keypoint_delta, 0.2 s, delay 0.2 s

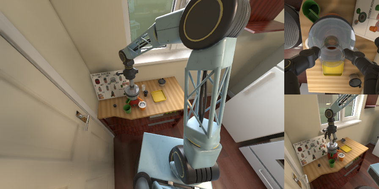R -94 611 562, 0 100 -1, -22 1 98, 42, tips 0 -34 175, 30 94 176, 0 32 177, -30 96 176. Camera 919, 0 80 59, 100 0 0

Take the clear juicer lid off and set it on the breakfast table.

R500489500496500515502500486t500536485i500500500m500447473r500500500
